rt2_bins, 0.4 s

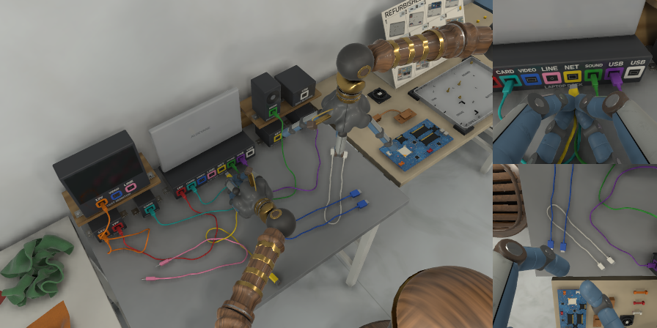R 592 -75 273, 0 1 -100, 70 -72 -1, 25, tips 0 -23 163, 146 0 157, 0 22 163, -143 0 160. L 789 156 55, 91 -4 -41, 24 -75 61, 5, tips 0 11 178, 10 0 178, 1 -13 179, -12 1 179. Base. Camera 87 520 1184, 52 -31 -80, -56 -83 -5

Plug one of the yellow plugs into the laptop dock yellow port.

0 119 107 140 127 127 49 222 128 128 128 128 128 128 128 128 128 128 128 128 140 127 119 129 127 127 255 128 130 130 131 127 131 128 125 130 125 128 130 128 128 128
